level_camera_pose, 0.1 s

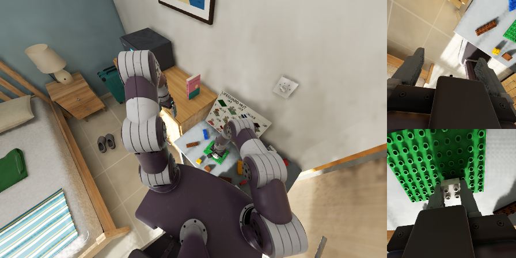R 167 903 341, 0 100 -1, 78 -1 -63, 31. L -160 612 504, 0 100 0, 90 0 -43, 94. Base. Camera 937, 0 85 53, 100 0 0
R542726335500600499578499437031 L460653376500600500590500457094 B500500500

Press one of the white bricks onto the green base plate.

R542727336500600500578499437020
